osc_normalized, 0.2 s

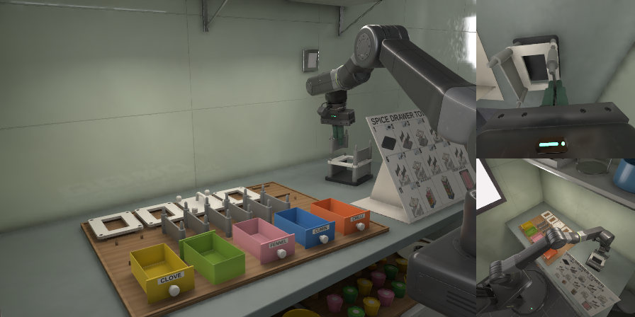R 736 -393 132, 4 -20 -98, 98 19 0, 3. Base. Camera -140 702 410, 78 -57 -24, -59 -80 -3

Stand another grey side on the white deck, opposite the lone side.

[0.000, 0.000, 0.000, 0.000, 0.000, 0.000, 1.00, 0.000, 0.000, 0.000]
